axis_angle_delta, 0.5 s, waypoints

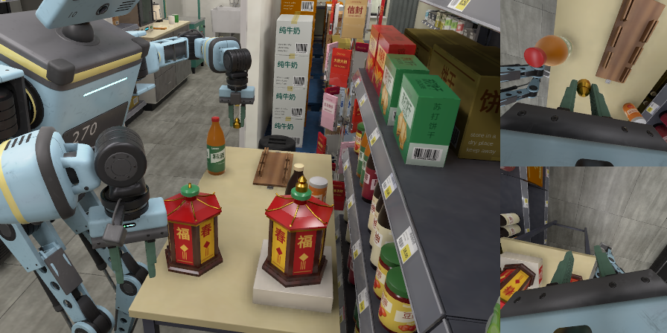R 468 -393 241, 0 0 -100, -80 -60 0, 39. L 348 400 210, 0 0 -100, 98 22 0, 25. Base. Camera 810 -840 701, -28 85 -44, 95 32 2

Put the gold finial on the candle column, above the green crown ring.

right position: 0.0 0.0 0.0
left position: 1.2 -11.3 1.4; rotation: -0.01 0.01 1.00 37.3; gripper: 0.0
base: 0.0 0.0 0.0
